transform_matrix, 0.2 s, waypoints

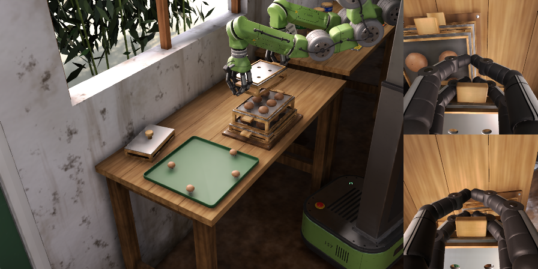R 374 229 175, 0 -1 -100, -98 -18 0, 0, tips 18 -6 146, 18 7 146, -18 9 146, -18 -8 146. L 325 499 176, 1 0 -100, 98 18 1, 0, tips 18 6 146, 18 -7 146, -18 -7 146, -18 11 146. Base. Camera -815 1545 960, 68 -50 -54, -62 -78 -5
right matrix: 0.182 -0.983 0.002 0.374 -0.983 -0.182 -0.007 0.229 0.007 0.000 -1.000 0.175; gripper: 0.000; thumb: 0.018 -0.006 0.146; index: 0.018 0.007 0.146; middle: -0.018 0.009 0.146; ring: -0.018 -0.008 0.146
left matrix: -0.182 0.983 0.012 0.325 0.983 0.182 0.000 0.499 -0.003 0.012 -1.000 0.176; gripper: 0.000; thumb: 0.018 0.006 0.146; index: 0.018 -0.007 0.146; middle: -0.018 -0.007 0.146; ring: -0.018 0.011 0.146
base: 0.000 0.000 0.000

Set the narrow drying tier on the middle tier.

right matrix: 0.151 -0.988 0.000 0.340 -0.988 -0.151 -0.005 0.256 0.005 0.000 -1.000 0.175; gripper: 0.001; thumb: 0.018 -0.003 0.145; index: 0.018 0.003 0.144; middle: -0.018 0.004 0.144; ring: -0.018 -0.003 0.144
left matrix: -0.156 0.988 0.004 0.278 0.988 0.156 -0.001 0.524 -0.001 0.003 -1.000 0.175; thumb: 0.018 0.003 0.145; index: 0.018 -0.002 0.145; middle: -0.018 -0.003 0.144; ring: -0.018 0.007 0.145
base: 0.000 0.001 0.000
